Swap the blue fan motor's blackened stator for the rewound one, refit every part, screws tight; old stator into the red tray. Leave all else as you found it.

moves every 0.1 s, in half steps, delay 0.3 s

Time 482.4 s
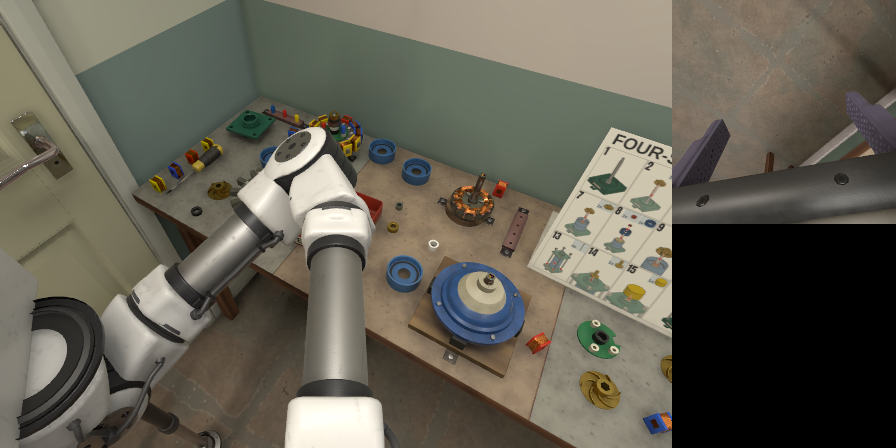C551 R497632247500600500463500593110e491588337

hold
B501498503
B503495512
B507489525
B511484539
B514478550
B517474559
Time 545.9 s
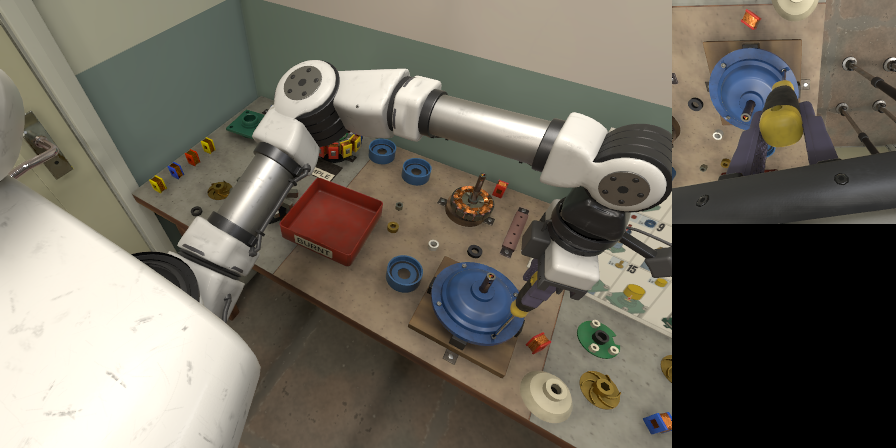C551 R567625315499600500497500400030e491581363

R500508500502378500500e498500502
R502508500502378500500e502508502
R502508500502378500500e500500500
R502508500502378500500e504508502
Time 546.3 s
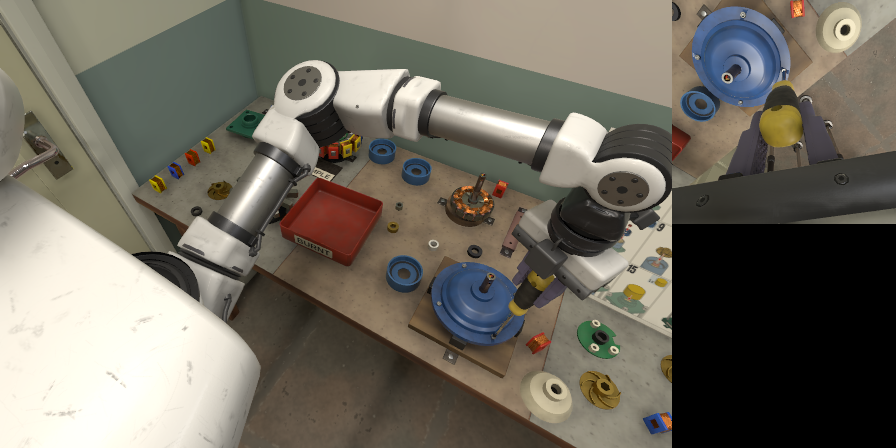C551 R567625314500600500566500425030e491581363

R502508500502378500500e500500500
R500508500502386500500e494486496
R500508500502426500500
R500508502500470500500
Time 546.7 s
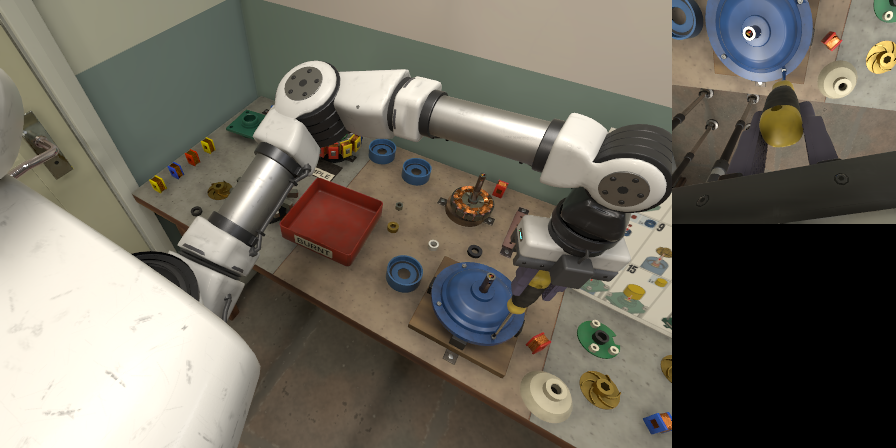C551 R567625314500600500600500500030e492581363

hold
hold
R500504500
R500500498
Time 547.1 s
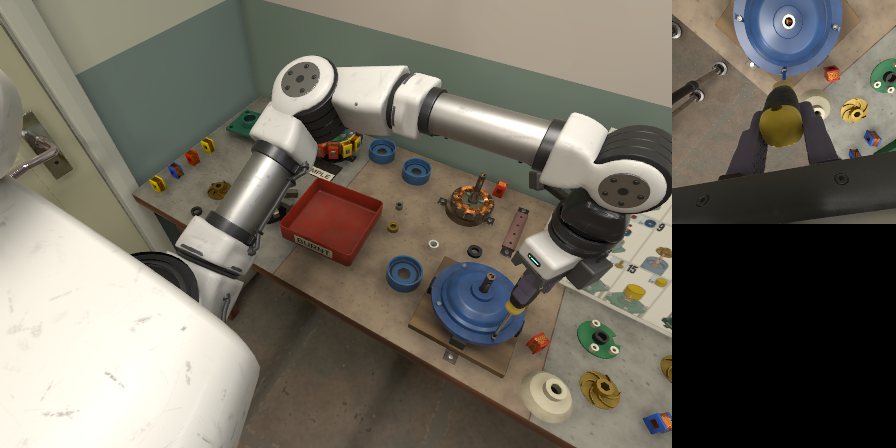C551 R567625314500600500591500542030e490579362

R498496500
R498492500
R500490500
R500492498500508500500
R500494500500548500500
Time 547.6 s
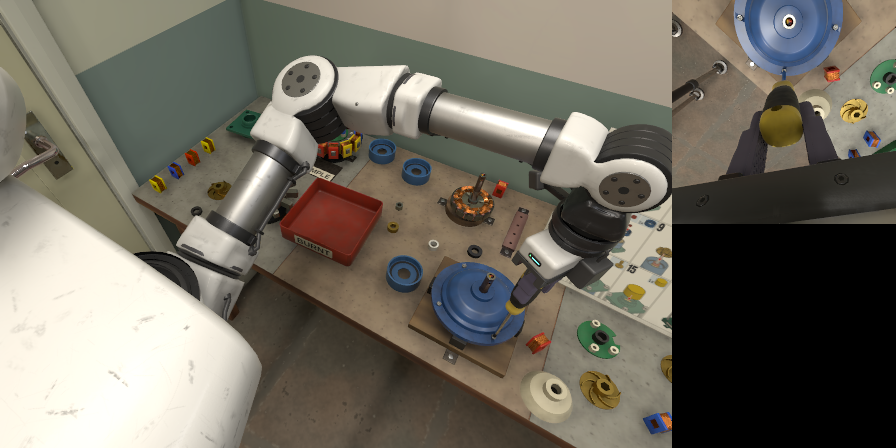C551 R567625314500600500591500542030e490578362

R500498500500590500500
R500500500498614500500
R498502502498618500500e515542511
R498500502498618500500
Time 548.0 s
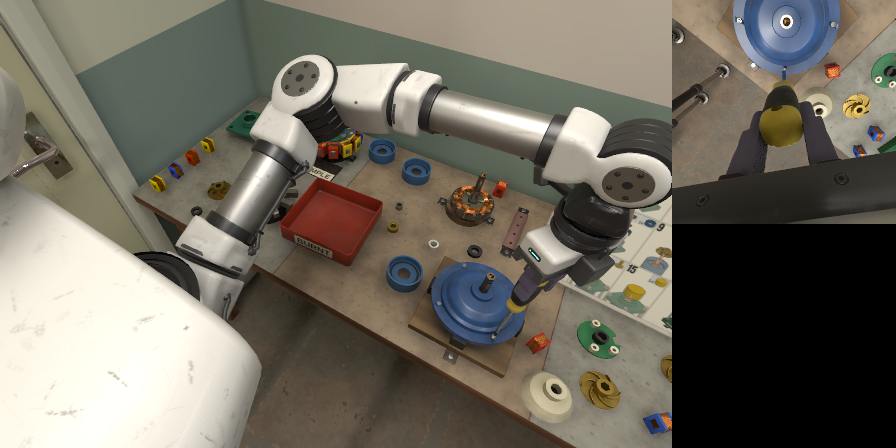C551 R567623314500600500599500511030e491580362

R498500502500620500500
R500500500500620500500e504512502
R500500500498620500500
R500500502498618500500e500500500
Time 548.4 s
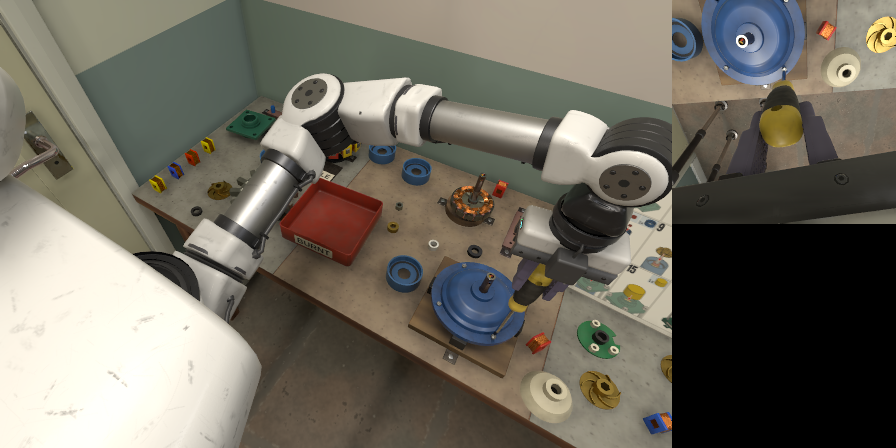C551 R566623315500600500574500433030e494588364

R502500502498618500500e498496500
R502500502500620500500
R502500500498620500500e500498500
R500500502498620500500
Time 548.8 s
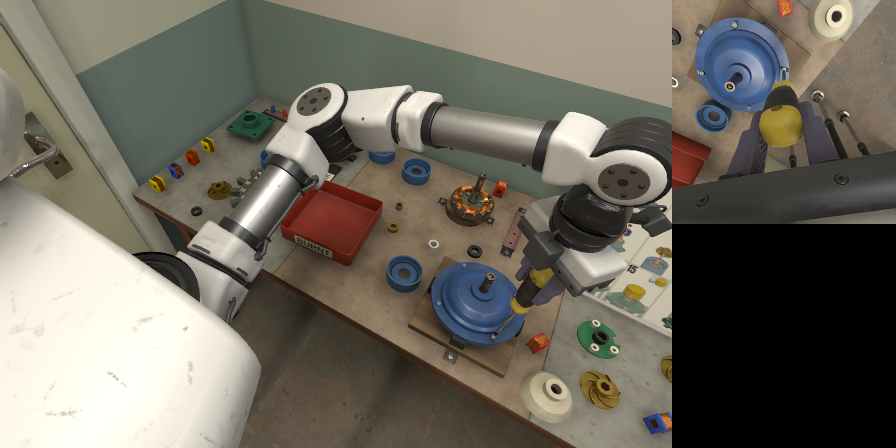C551 R566623315500600500509500400030e494589365

R500498502498620500500e496494500
R502500500498620500500e500496498
R502500500500618500500
R502500498500620500500e502498498
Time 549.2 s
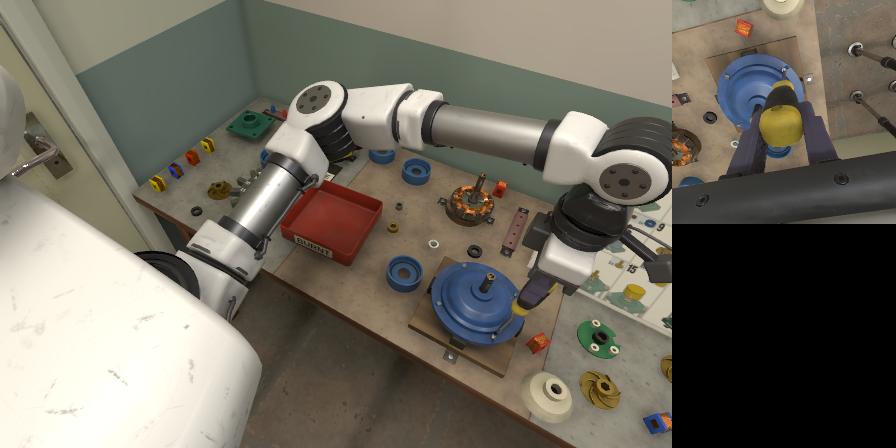C551 R567623315500600500430500428030e494589365

R502500498498620500500
R500498500498620500500e498492498
R500500500498620500500e500496498
R500500500500620500500
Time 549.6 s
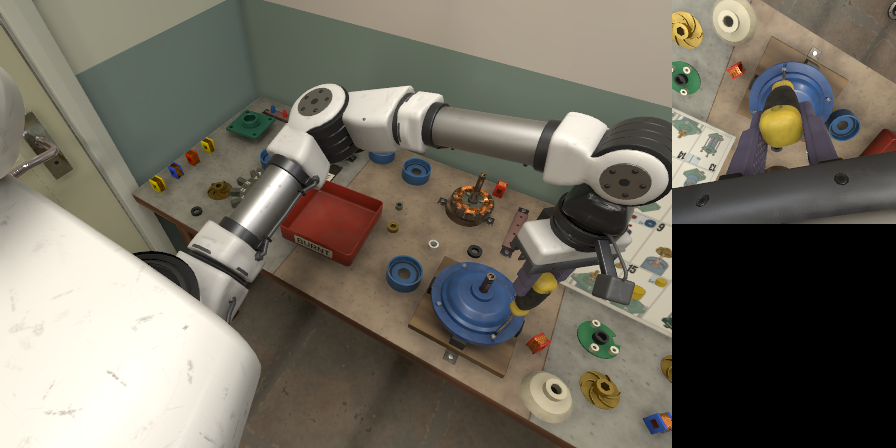C551 R567623315500600500400500506030e495589364

R502502498500612500500e502498498
R500504498500572500500
R498506500500528500500
R500512500
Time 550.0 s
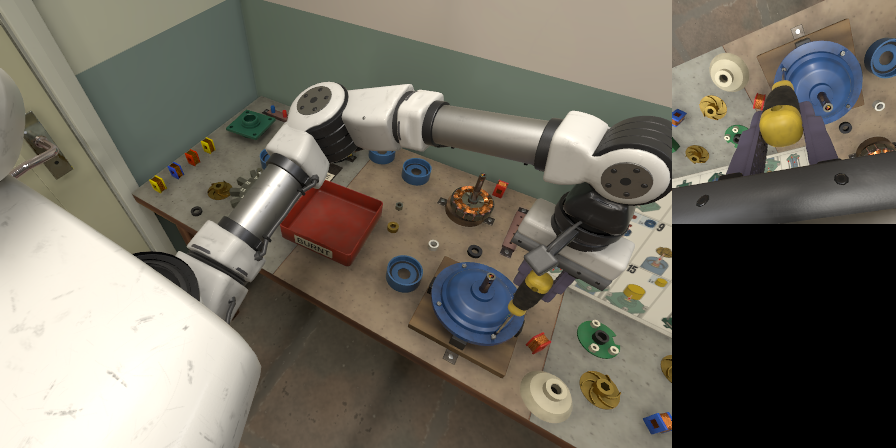C551 R567623315500600500439500579030e495589364

R500516500
hold
R500508500
hold
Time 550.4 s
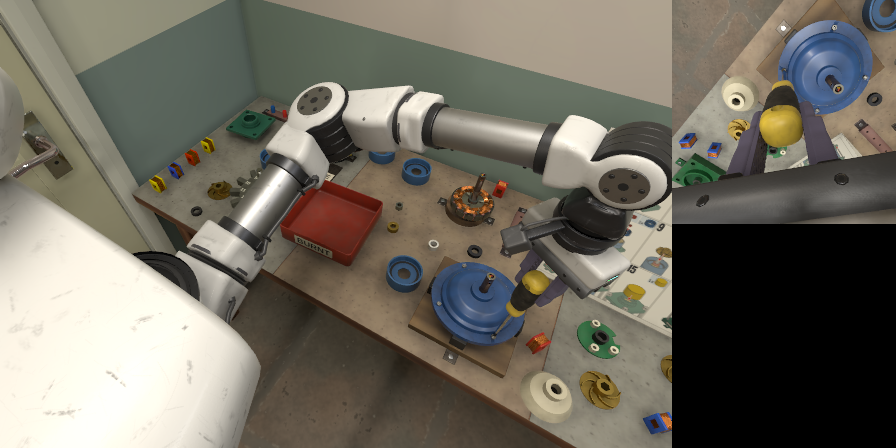C551 R567625315500600500458500591030e495590365

hold
R500508500500452500500
R500508502500404500500e486468495
R500508502500382500500e484462493
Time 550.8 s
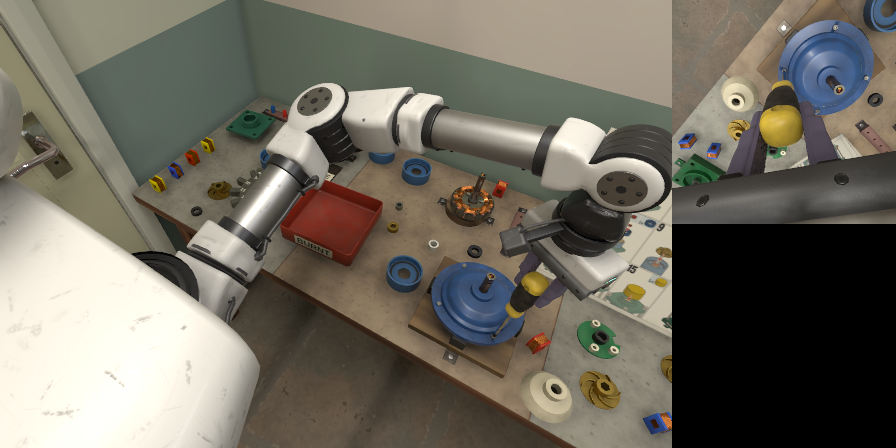C551 R567625314500600500457500591030e495590365

R500508502502380500500
R500506502502380500500
R500506502502378500500e494492500
R498506502502378500500e498500502
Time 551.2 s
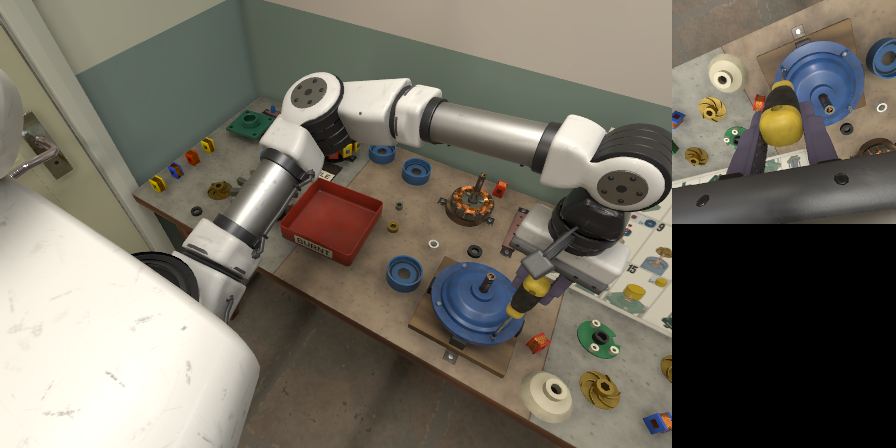C551 R567625315500600500412500548030e492583363

R498506502502378500500e500508504
R498506502502378500500e496500502
R498506502502378500500e500506504
R498506500502378500500e498500502
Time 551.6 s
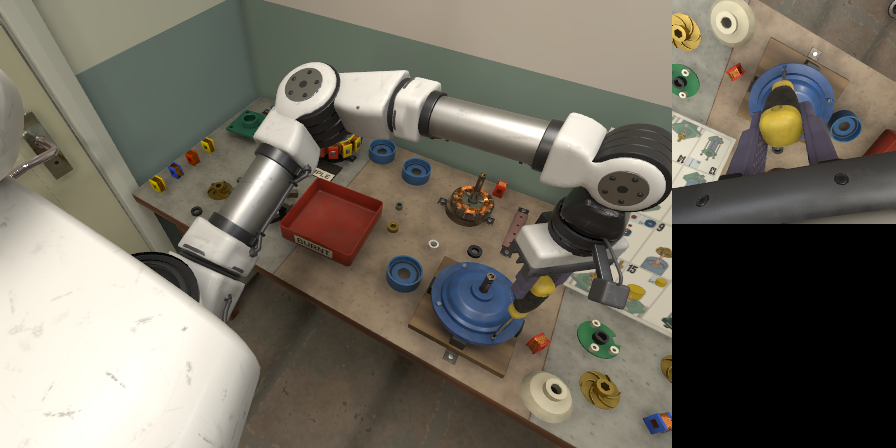C551 R567625315500600500406500465030e491581363

R500506500502380500500e502506502
R500506500502380500500
R500506500502378500500e502502500
R498506498502378500500
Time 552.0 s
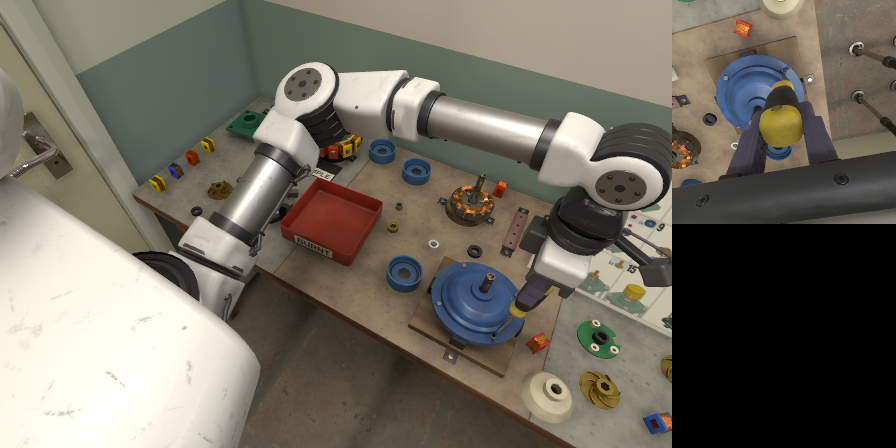C551 R566625315500600500465500406030e491581363

R500506498502378500500e504508502
R500506498502378500500
R500506498502380500500e504510502
R500506500502380500500e502504500
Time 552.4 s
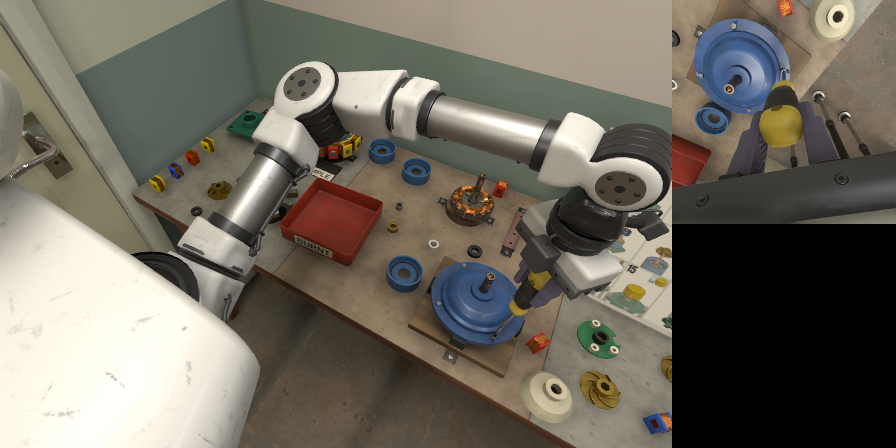C551 R566625314500600500548500412030e491580363

R502506500500378500500e506512502
R502506500500378500500e500496498
R502506500502386500500
R500506500502426500500
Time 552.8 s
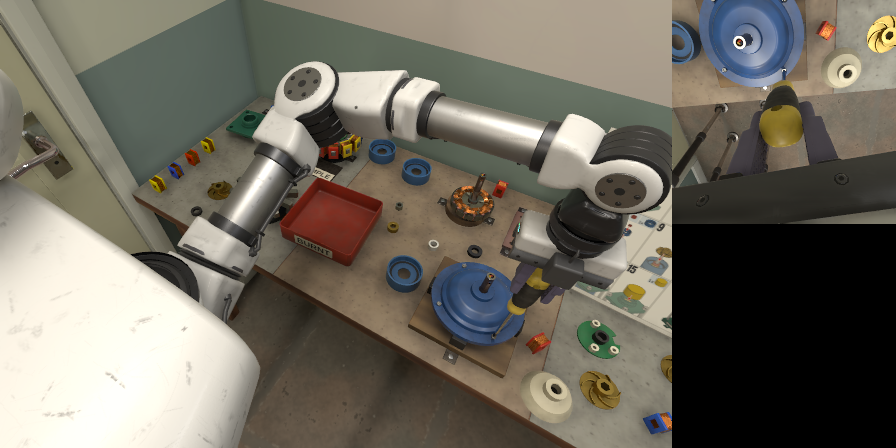C551 R567625314500600500598500479030e491581363

R500506500500470500500
hold
hold
R500498500
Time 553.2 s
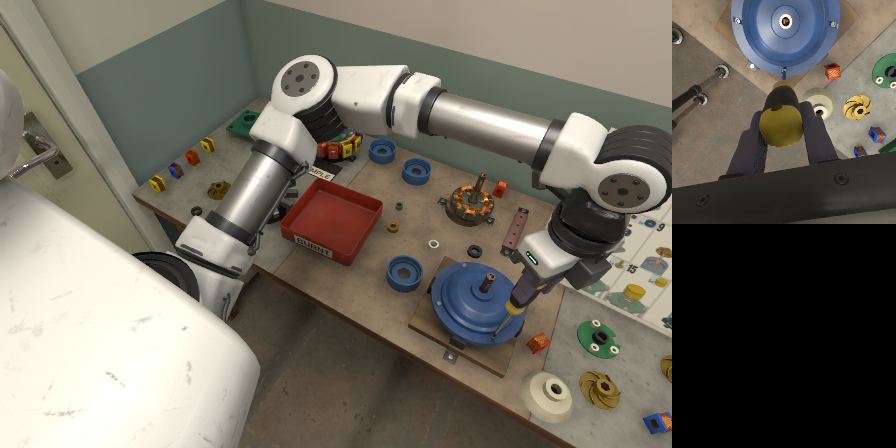C551 R567625314500600500591500541030e490578362

R500492500
R500484500
R500480500500506500500
R504484500500542500500
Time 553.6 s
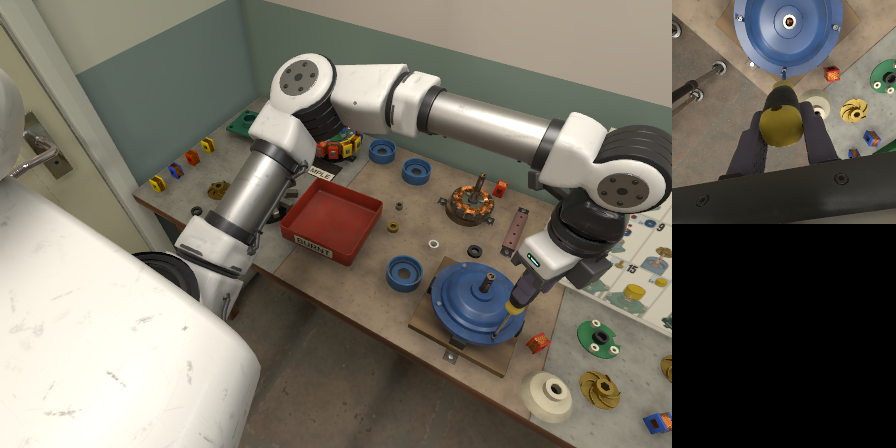C551 R567625314500600500591500542030e490577362

R506490500500584500500e520530505
R512496501500606500500
R516500503498610502500
R522500503498610502500
